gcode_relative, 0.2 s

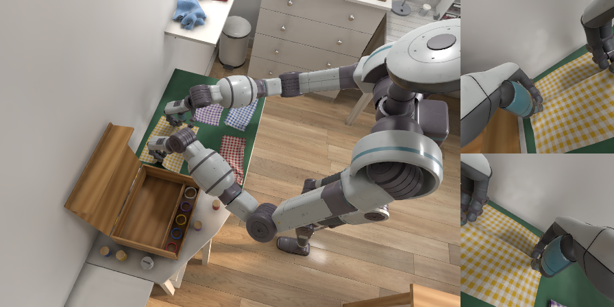R 840 -53 39, 0 1 -100, 100 1 0, 0, tips 22 46 152, 30 65 153, 6 59 154. L 834 132 41, 1 0 -100, -100 -3 -1, 0, tips 22 -52 153, 30 -70 154, 6 -60 154. Base. Camera 440 741 1328, 7 -49 -87, -95 -29 9

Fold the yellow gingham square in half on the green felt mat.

T1 G91 G1 X0.2 Y0.0 Z4.7 A0.0 B-0.1 C0.2 S0.0
T2 G91 G1 X0.1 Y-0.1 Z4.7 A-0.2 B0.5 C0.0 S0.0
